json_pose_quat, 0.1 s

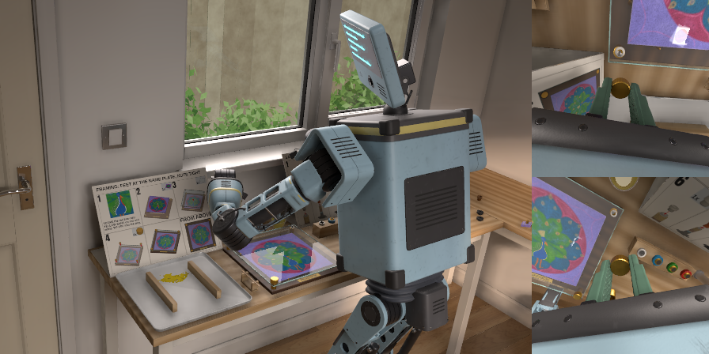R 441 -43 190, 0 0 -100, 65 -76 1, 25. L 475 313 84, 0 1 -100, -99 14 0, 25. Base. Camera -1055 1233 1051, 75 -54 -38, -55 -83 8
{"right": {"position": [0.441, -0.043, 0.190], "rotation": [0.003, 0.938, 0.346, 0.002], "gripper": 0.025}, "left": {"position": [0.475, 0.313, 0.084], "rotation": [0.001, -0.657, 0.754, 0.003], "gripper": 0.025}, "base": [0.000, 0.000, 0.000]}

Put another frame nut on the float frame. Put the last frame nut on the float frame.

{"right": {"position": [0.443, -0.025, 0.154], "rotation": [-0.001, 0.935, 0.355, 0.006], "gripper": 0.000}, "left": {"gripper": 0.000}}
